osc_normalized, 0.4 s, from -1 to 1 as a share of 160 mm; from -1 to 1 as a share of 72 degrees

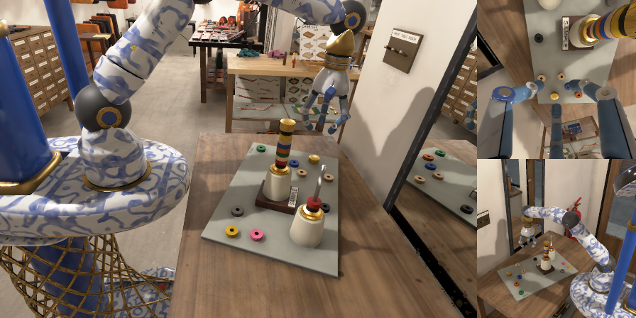R 581 84 1081, 0 0 -100, -64 77 1, 46, tips 0 -31 146, 27 15 146, -26 15 147. Base. Camera 323 -561 1382, 6 84 -54, 100 -3 6

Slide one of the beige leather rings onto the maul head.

[-0.012, 0.282, -0.561, 0.000, 0.000, 0.000, 0.36, 0.000, 0.000, 0.000, 0.000, 0.000, 0.000, 0.000, 0.000, 0.000, 0.000, 0.000, 0.000]
